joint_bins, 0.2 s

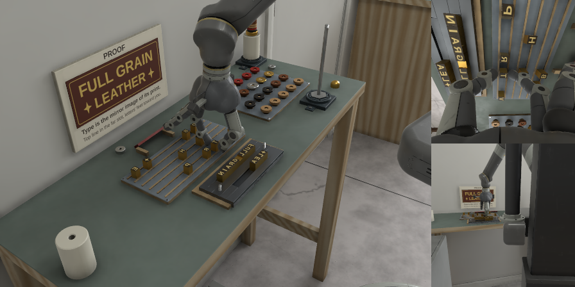R joints -27 34 14 101 -26 50 19, 511 346 39, 5 2 -100, 96 27 6, 20, tips 0 -23 175, 30 122 160, 0 20 178, -30 125 157. Torso joints 803. Base. Camera -170 885 631, 64 -51 -57, -64 -77 -3

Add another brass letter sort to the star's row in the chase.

128 128 128 128 128 128 128 21 128 131 128 128 128 128 128 124 128 128 128 128 128 128 128 128
